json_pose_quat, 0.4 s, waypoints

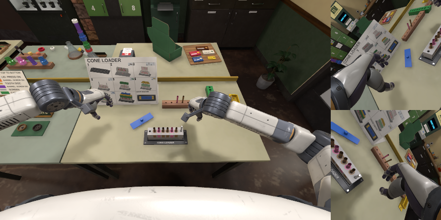R 476 -145 154, -1 -17 -99, 94 35 -7, 27, tips 15 26 124, 24 68 125, 6 68 125, -10 40 66, -22 39 59. L 464 267 216, 0 0 -100, -91 41 0, 59, tips 15 -9 124, 24 -84 126, 6 -84 125, -10 -40 66, -22 -39 60. Base. Head 0 55. Camera 122 -1 706, 57 0 -82, 0 -100 0
{"right": {"position": [0.476, -0.145, 0.154], "rotation": [0.045, 0.567, 0.819, -0.073], "gripper": 0.027, "thumb": [0.015, 0.026, 0.124], "index": [0.024, 0.068, 0.125], "middle": [0.006, 0.068, 0.125], "ring": [-0.010, 0.040, 0.066], "little": [-0.022, 0.039, 0.059]}, "left": {"position": [0.464, 0.267, 0.216], "rotation": [0.000, -0.542, 0.840, 0.002], "gripper": 0.059, "thumb": [0.015, -0.009, 0.124], "index": [0.024, -0.084, 0.126], "middle": [0.006, -0.084, 0.125], "ring": [-0.010, -0.040, 0.066], "little": [-0.022, -0.039, 0.060]}, "base": [0.000, 0.000, 0.000], "head": [0.002, 0.961]}

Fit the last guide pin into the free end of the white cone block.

{"right": {"position": [0.563, -0.269, 0.132], "rotation": [0.032, 0.568, 0.822, -0.030], "middle": [0.006, 0.067, 0.125], "little": [-0.021, 0.039, 0.059]}, "left": {"gripper": 0.060, "little": [-0.021, -0.039, 0.060]}, "head": [0.001, 0.960]}
